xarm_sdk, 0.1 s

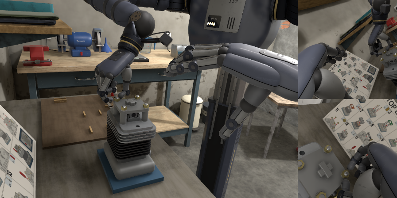R 519 -83 1054, 0 0 -100, 100 0 0, 10, tips 17 29 106, 18 65 108, 6 42 71, -10 40 62, -21 40 56. L 594 196 1166, 3 -65 -76, -4 76 -65, 96, tips 15 12 123, 21 -106 124, 4 -107 125, -13 -107 121, -28 -103 103. Base. Camera 895 335 1286, -72 -58 -36, -65 76 7
right.set_servo_cartesian([518.9, -83.4, 1053.6, 179.9, 0.0, 90.2])
right.set_gripper_position(89)
right.move_thumb(17.2, 28.9, 106.2)
right.move_index(17.6, 65.4, 107.7)
right.move_middle(6.1, 42.5, 70.8)
right.move_ring(-10.0, 40.4, 62.2)
right.move_little(-21.4, 39.7, 56.0)
left.set_servo_cartesian([593.8, 195.8, 1165.8, -139.8, 0.1, -177.3])
left.set_gripper_position(850)
left.move_thumb(15.3, 12.4, 122.9)
left.move_index(21.3, -105.8, 124.2)
left.move_middle(4.4, -106.6, 125.0)
left.move_ring(-12.6, -106.9, 121.5)
left.move_little(-27.9, -103.0, 103.0)
base.move(0.0, 0.0, 0.0)

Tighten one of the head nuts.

right.set_servo_cartesian([518.9, -83.2, 1053.7, 179.9, 0.0, 90.2])
right.set_gripper_position(93)
right.move_thumb(17.0, 28.8, 106.5)
right.move_index(17.3, 65.5, 107.8)
right.move_middle(6.1, 43.3, 73.8)
right.move_ring(-10.0, 40.0, 65.5)
right.move_little(-20.9, 39.3, 58.9)
left.set_servo_cartesian([593.8, 196.0, 1165.7, -139.8, 0.1, -177.3])
left.move_thumb(15.8, 11.6, 123.5)
left.move_index(21.3, -106.0, 124.3)
left.move_middle(3.9, -106.0, 125.4)
left.move_little(-28.1, -104.7, 102.5)
